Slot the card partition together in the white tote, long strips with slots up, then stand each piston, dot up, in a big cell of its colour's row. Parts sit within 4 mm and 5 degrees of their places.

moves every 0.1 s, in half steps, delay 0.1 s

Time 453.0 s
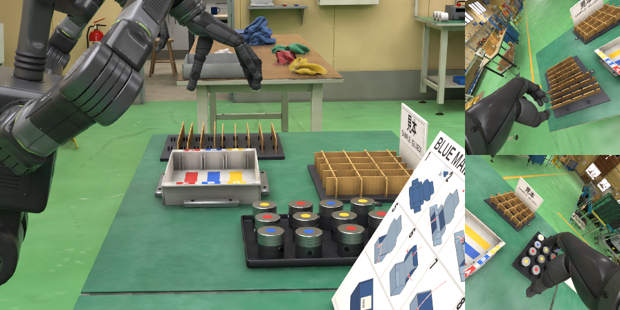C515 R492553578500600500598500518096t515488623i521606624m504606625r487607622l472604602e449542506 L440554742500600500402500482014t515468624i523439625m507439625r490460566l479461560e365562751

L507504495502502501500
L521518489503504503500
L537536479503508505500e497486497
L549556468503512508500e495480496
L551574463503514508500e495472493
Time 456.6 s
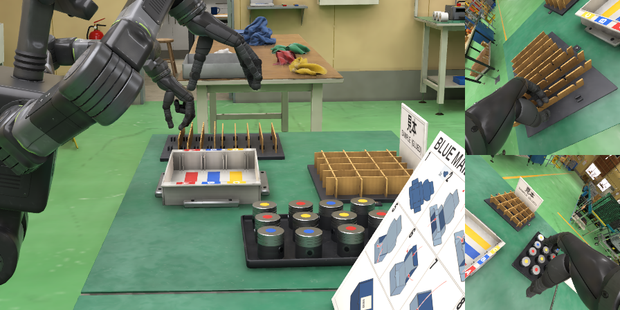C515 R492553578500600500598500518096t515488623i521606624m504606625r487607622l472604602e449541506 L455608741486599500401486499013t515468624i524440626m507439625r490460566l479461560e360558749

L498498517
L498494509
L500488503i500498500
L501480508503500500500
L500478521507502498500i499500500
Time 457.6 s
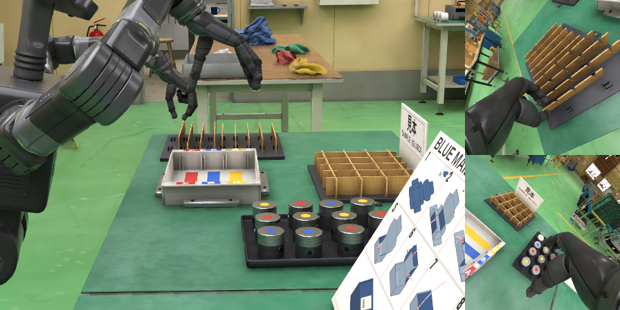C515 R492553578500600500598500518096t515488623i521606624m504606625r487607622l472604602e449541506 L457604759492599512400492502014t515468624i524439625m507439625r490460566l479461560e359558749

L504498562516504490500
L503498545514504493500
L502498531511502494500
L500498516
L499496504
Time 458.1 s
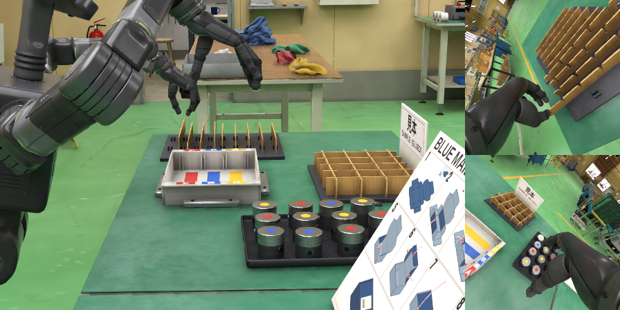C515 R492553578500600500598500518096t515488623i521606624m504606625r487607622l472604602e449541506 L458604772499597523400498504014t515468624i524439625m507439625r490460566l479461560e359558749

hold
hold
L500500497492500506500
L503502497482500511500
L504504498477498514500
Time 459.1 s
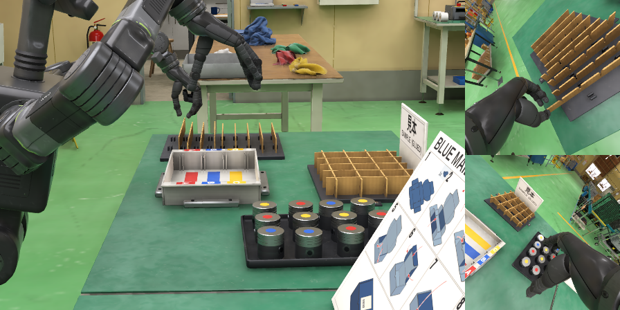C515 R492553579500600500598500518096t515488623i521606624m504606625r487607622l472604602e449541506 L459607772485599500401485504014t515468624i524439625m507439625r490460566l479461560e373580753

L498520496e496502499
L497520497e486492498
L497518497
L498514499
hold
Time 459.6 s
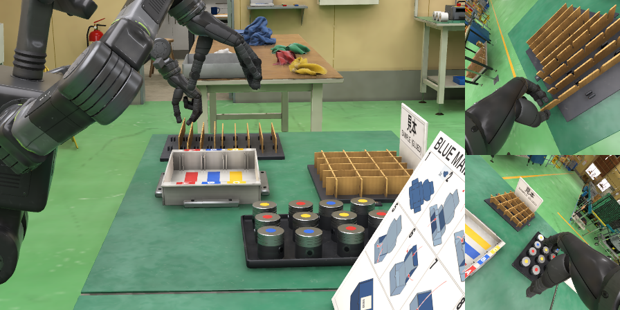C515 R492553578500600500598500518096t515488623i521606624m504606625r487607622l472604602e448541506 L458612772484599500401484505014t515468624i524439625m507439625r490460566l479461560e371580753

L500500497
hold
hold
hold
Lt501491499i497508499m498509498
hold
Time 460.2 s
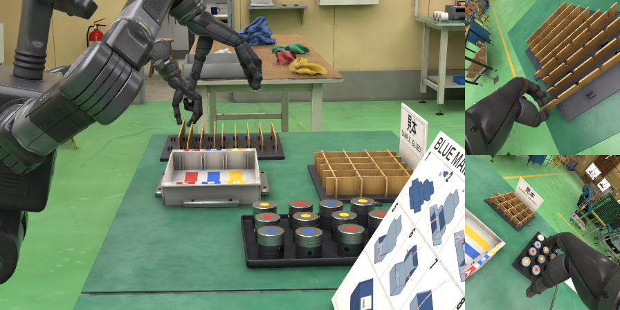C515 R492553578500600500598500518096t515488623i521606624m504606625r487607622l472604602e448541506 L459613772484599500401484505011t515466624i523440625m506440625r490460566l479461560e371580753

Li497508499
Lt500497500i499504499
Lt500495499i499506498m499503499
Lt500493499i500508497m499504499
Lt500490498i500509496m499505498
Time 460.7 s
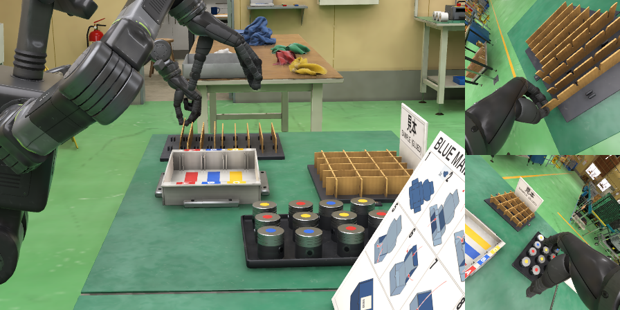C515 R492553578500600500598500518096t515488623i521606624m504606625r487607622l472604602e448541506 L459613772484599500401484505000t516461624i521446625m504447624r490460566l479461560e371580753

Lt500488497i500510496m500505498
Lt501485495i499510495m501505497
Lt501483494m502504497
hold
hold
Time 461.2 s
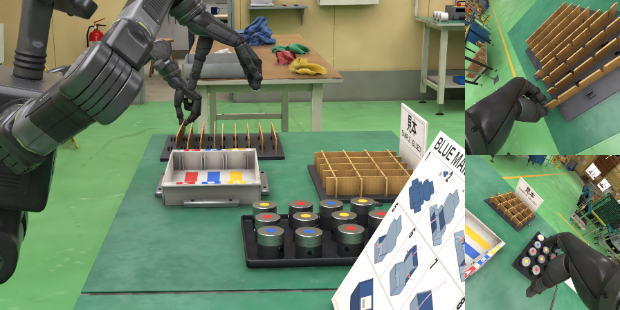C515 R492553578500600500598500518096t515488623i521606624m504606625r487607622l472604602e448541506 L459613772484599500401484505000t515461625i521448624m504447624r490460566l479461560e371580753

L498482499
L498464499
L498440496
L498430487
L500432455500500497500
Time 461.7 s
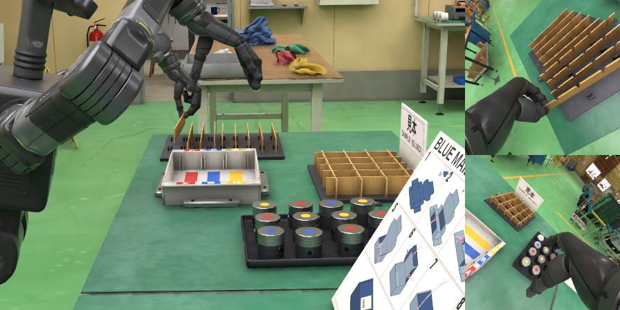C515 R492553579500600500598500518096t515488623i521606624m504606625r487607622l472604602e448541506 L459603771484599500401484505000t515461625i521448624m505447624r490460566l479461560e376583753

L502448416
L503468391500500497500
L504482381497500497500
L505494379495500496500
L503498378495500496500
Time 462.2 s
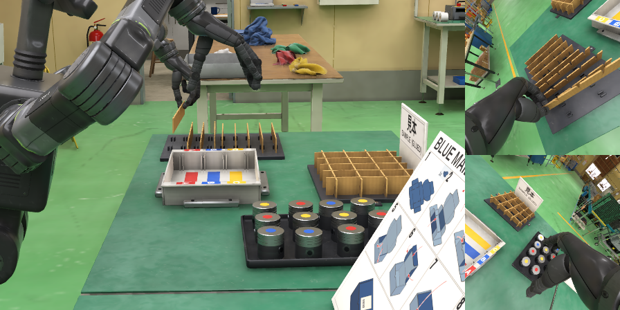C515 R492553578500600500598500518096t515488623i521606624m504606625r487607622l472604602e448541506 L460596747486599499401486505000t515460625i521448624m505447624r490460566l479461560e374581753

L503498381497500495500
L505496379
L505496379497500497500
L505496379495500496500
L503498381
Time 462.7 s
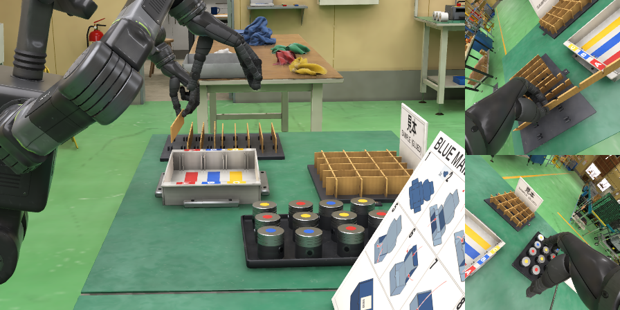C515 R492553578500600500598500518096t515488623i521606624m504606625r487607622l472604602e448541506 L461596720489599497401489505000t515460625i521448624m505447624r490460566l479461560e382587753

L503498381498500496500e585520484
L503498381498500496500e587504483
L503498381498500496500e585486482
L503498381497500497500e586470477
L502500382495500496500e586462472
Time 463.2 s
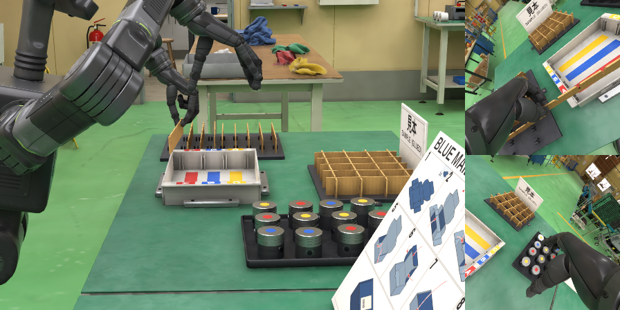C515 R492553578500600500598500518096t515488623i521606624m504606625r487607622l472604602e449541506 L462596687493600496400493505000t515460625i521448624m505447624r490460566l479461560e408589748

L502502395e580468469
L501506413497500497500e567472469
L503510436e549482474
L500514457
L497510479498500499500
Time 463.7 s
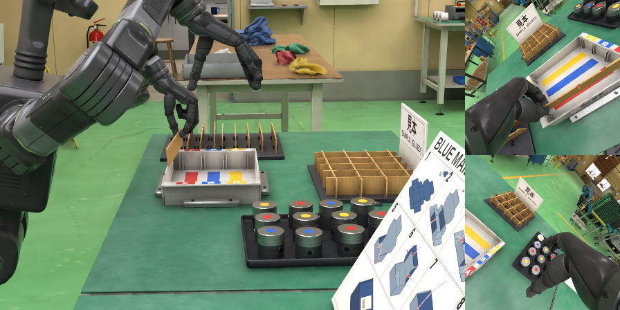C515 R492553578500600500598500518096t515488623i521606624m504606625r487607622l472604602e448541506 L463598667495600495400495505000t515460625i521448624m505447624r490460566l479461560e423583740

hold
hold
hold
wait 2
L500498503
hold
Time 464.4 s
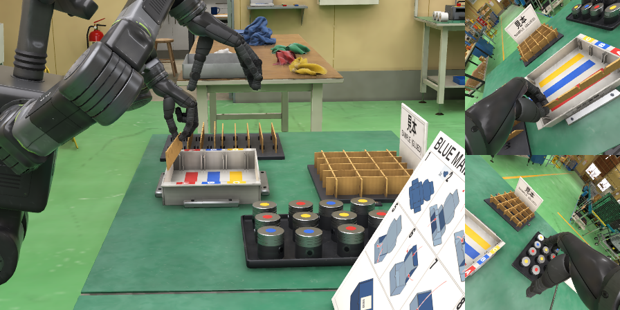C515 R492553578500600500598500518096t515488623i521606624m504606625r487607622l472604602e448541506 L463599666495600494400496505000t515460625i521448624m505447624r490460566l479461560e424583740

hold
L497498500
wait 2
L498502499500498503500
L498504499502494507500e507488498
L501506498502492510500
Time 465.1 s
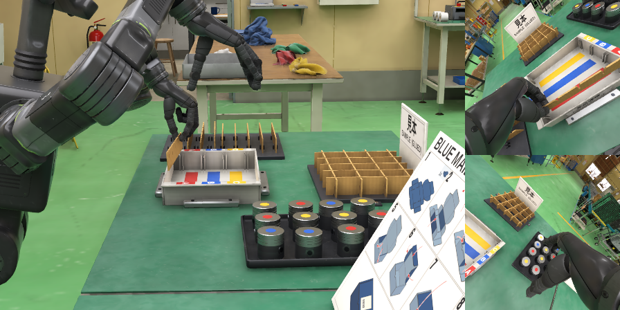C515 R492553578500600500598500518096t515488623i521606624m504606625r487607622l472604602e448541506 L463600667493600494400493503000t515460625i521448624m505447624r490460566l479461560e424583740

L501504498501492508500e507482498
L498510499500496506500
L499512502
L497512503
L497506503
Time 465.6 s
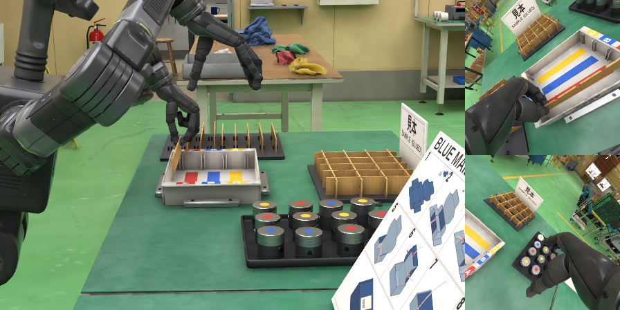C515 R492553578500600500598500518096t515488623i521606624m504606625r487607622l472604602e449541506 L463602667489599495401489499000t515460625i521448624m505447624r490460566l479461560e425581740

L497504503
L497504503503500500500
L499504502
L498504499506500500500
L498506499e504492495
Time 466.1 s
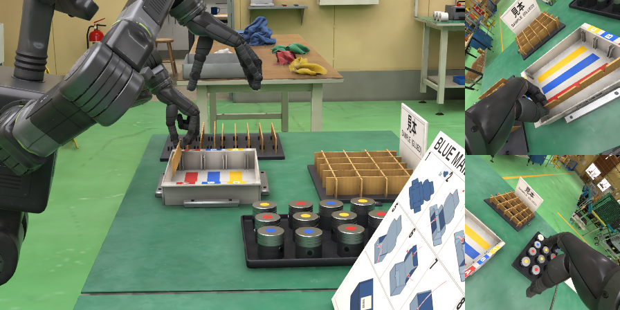C515 R492553578500600500598500518096t515488623i521606624m504606625r487607622l472604602e449541506 L463604667489599497401489499000t515460625i521448624m505447624r490460566l479461560e425582740

L497506497506500500500e503486500
L498510499e499488502
L497516497503500500500e499494502
L498524499e495504503
L498524499502500501500
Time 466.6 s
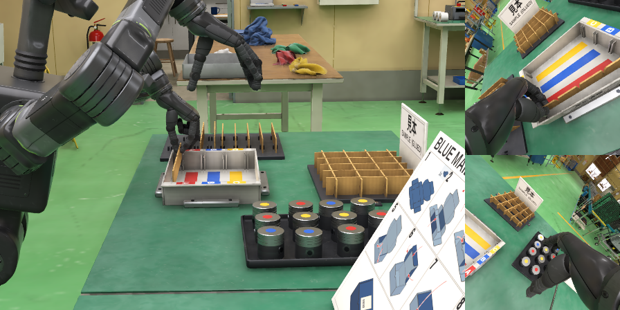C515 R492553578500600500598500518096t515488623i521606624m504606625r487607622l472604602e448541506 L463608667489599500401489499000t515460625i521448624m505447624r490460566l479461560e425580740

L499526502500500506500
L500524500501500508500
L500520500499500510500
L500516500499500510500
hold
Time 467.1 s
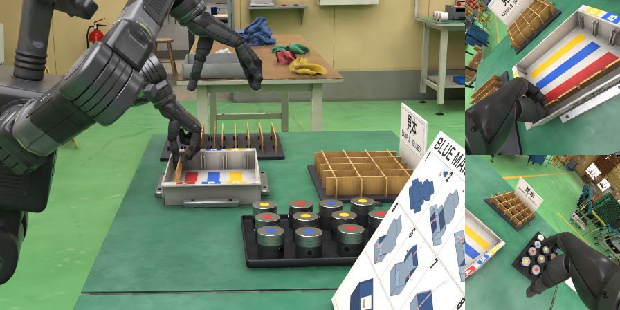C515 R492553578500600500598500518096t515488623i521606624m504606625r487607622l472604602e448541506 L463613667483599500401483499000t515460625i521448624m505447624r490460566l479461560e425582740

L498502499500500503500
L497498500
hold
hold
Lt499499499i500501500m500501500
Lt500499500i500501500m500501500
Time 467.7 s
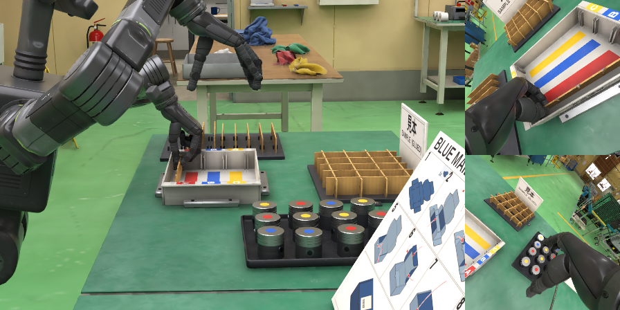C515 R492553578500600500598500518096t515488623i521606624m504606625r487607622l472604602e448541506 L463614667481598500402481499000t515461625i521448624m505447624r490460566l479461560e425583739

L500496500t500501500i500499500m500499500
L503492500t500501500i500499500m500498500
L501484498t500501500i500498500m500497500
L500472500t500502500i500497500m500497500
L499454502t500506499i501495500m500495500
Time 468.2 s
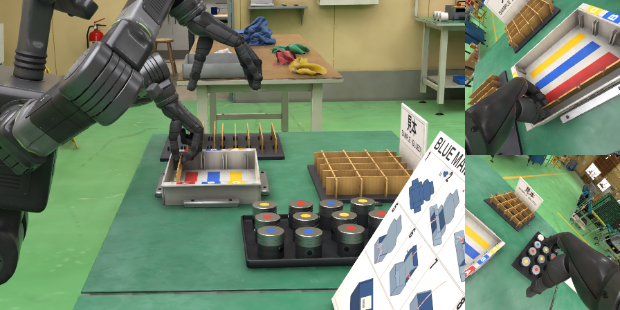C515 R492553578500600500598500518096t515488623i521606624m504606625r487607622l472604602e448541506 L464611666481598500402481499004t515464625i521445624m505444624r490460566l479461560e426582739

L498440509500500497500t500505499m501496501
L498434536499502492500t500503499i502496501
L496440568500502484500m501498501
L494456595500502479500
L493474605500502476500m501499500
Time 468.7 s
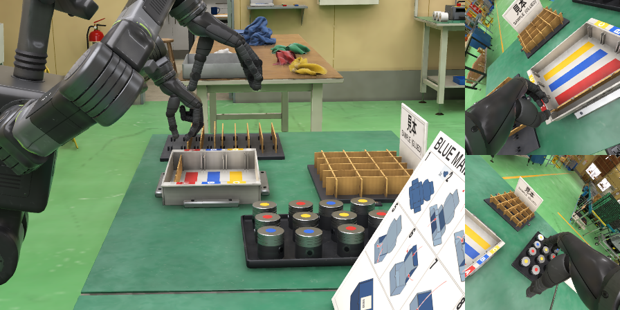C515 R492553578500600500598500518096t515488623i521606624m504606625r487607622l472604602e448541506 L464598675488599500401488500013t515468624i523440625m506440625r490460566l479461560e421577743

L494490609501502474500
L496496611501504474500
L495498612502504473500
L494500609501502472500
L494504609500502473500
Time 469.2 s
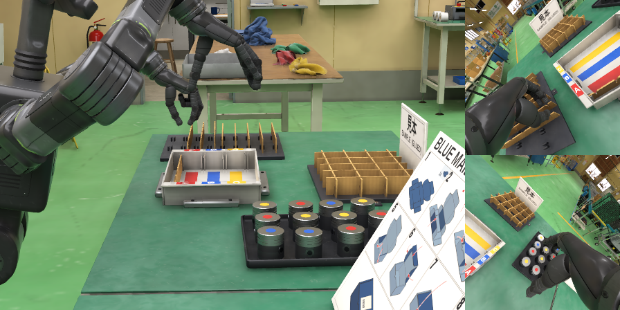C515 R492553578500600500598500518096t515488623i521606624m504606625r487607622l472604602e448541506 L464597706513599501401513503013t515468624i523440625m506439625r490460566l479461560e375575754

L494510607500502473500e364466476
L496518595500502476500e393470473
L496524574500502482500e426482478
L499530547501502487500
L499528523
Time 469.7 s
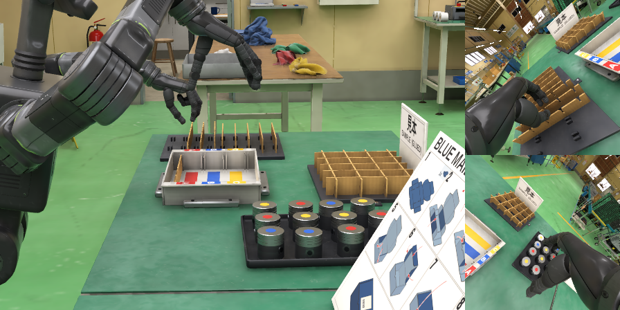C515 R492553578500600500598500518096t515488623i521606624m504606625r487607622l472604602e449541506 L464602727530595500405530505013t515468624i523440625m506439625r490460566l479461560e351569749

L499520507
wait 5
L500496497
hold
L500498497
L500498497
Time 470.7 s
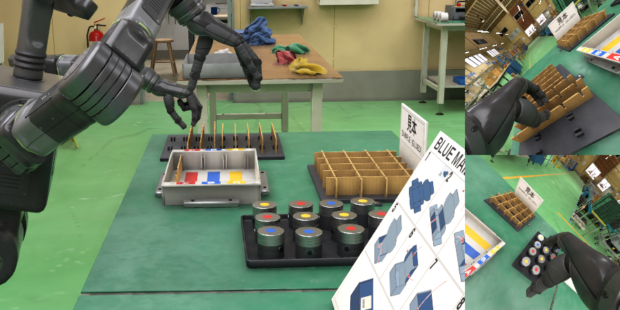C515 R492553578500600500598500518096t515488623i521606624m504606625r487607622l472604602e449541506 L464604728531595500405531505013t515468624i523440625m506439625r490460566l479461560e350569748

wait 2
L498512499
L498524499
L498532499
L498530499
L498524499
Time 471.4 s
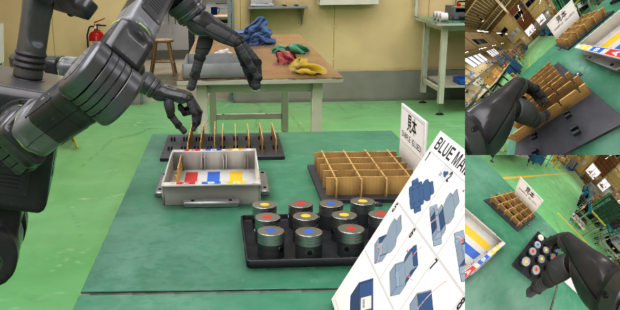C515 R492553578500600500598500518096t515488623i521606624m504606625r487607622l472604602e449541506 L464609728531595500405531505013t515468624i523440625m506439625r490460566l479461560e351568748

L497516497
L498506499
hold
hold
hold
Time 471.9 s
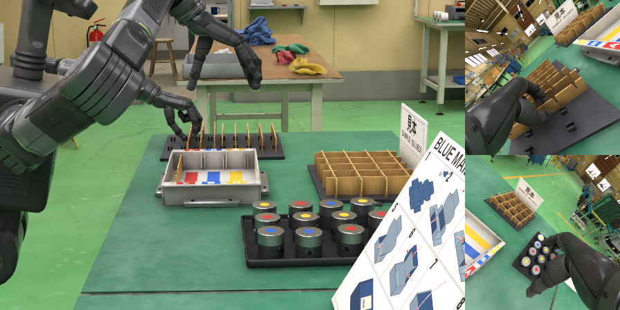C515 R492553578500600500598500518096t515488623i521606624m504606625r487607622l472604602e449541506 L464613728531595500405531505013t515468624i523440625m506439625r490460566l479461560e351568748

Lt501491500i498508499m498509499
hold
hold
Lt500496499i499504499
Lt500494498i498505498m499502498
Lt500491497i498507498m499503498
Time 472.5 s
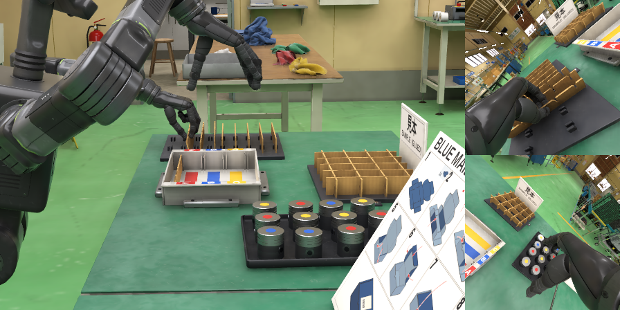C515 R492553578500600500598500518096t515488623i521606624m504606625r487607622l472604602e449541506 L464613728531595500405531505000t516462625i521446625m504447624r490460566l479461560e351568748

Lt500489496i499508497m500504497
Lt501487495i500509496
Lt501485494i500510495m501505497
Lt502484494i500510495m501505498
hold
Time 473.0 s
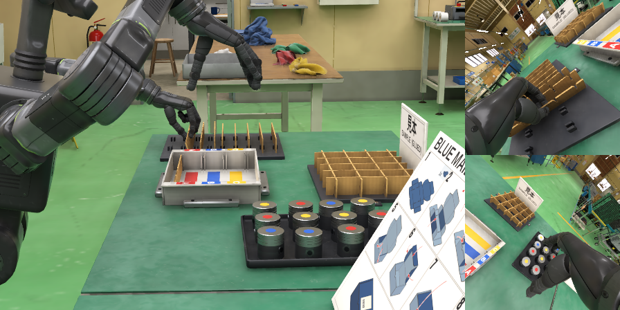C515 R492553578500600500598500518096t515488623i521606624m504606625r487607622l472604602e449541506 L464613728531595500405531505000t515461624i520448624m504448623r490460566l479461560e351568748

hold
L498484499
L500466497
L500442497
L501428490
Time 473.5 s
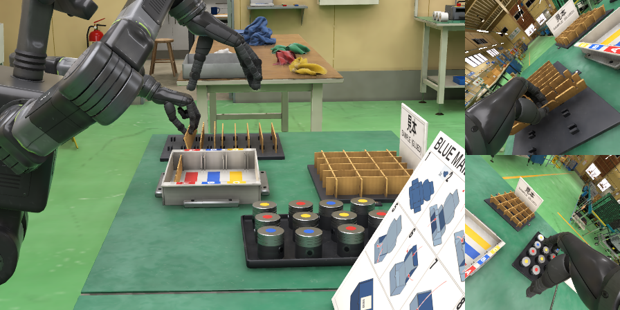C515 R492553578500600500598500518096t515488623i521606624m504606625r487607622l472604602e449541506 L464609728531595500405531504000t515461624i521448624m505447624r490460566l479461560e350568748

L510428461500500503500
L522440426502500504500
L530462402502500507500
L533476393503498508500
L532488387503498508500
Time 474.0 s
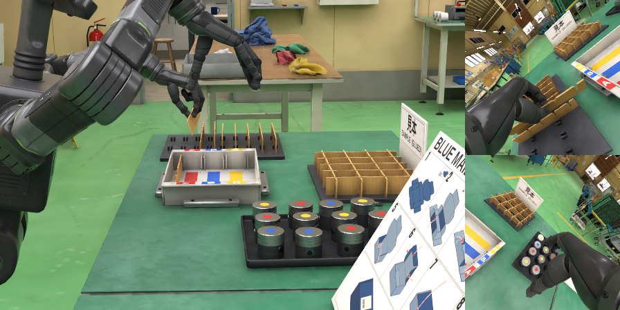C515 R492553578500600500598500518096t515488623i521606624m504606625r487607622l472604602e449541506 L469595710526596501404526505000t515461624i521448624m505447624r490460566l479461560e369574753

L531492386502500507500e657530500
L526494385502500507500
L521494385503500508500
L516498381503500508500
L512500383503500508500
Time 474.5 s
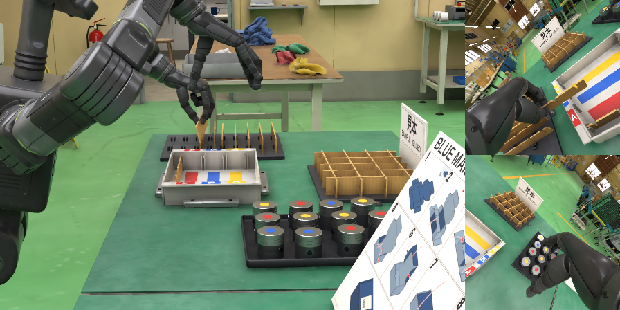C515 R492553578500600500598500518096t515488623i521606624m504606625r487607622l472604602e449541506 L476594682520598503402520505000t515461624i521448624m505447624r490460566l479461560e409579748

L508500382503500508500e641484424
L505500382503500508500e629476414
L502502382501500508500e610464411
L500504385501500508500e591444412
L499506398502500507500e566428422
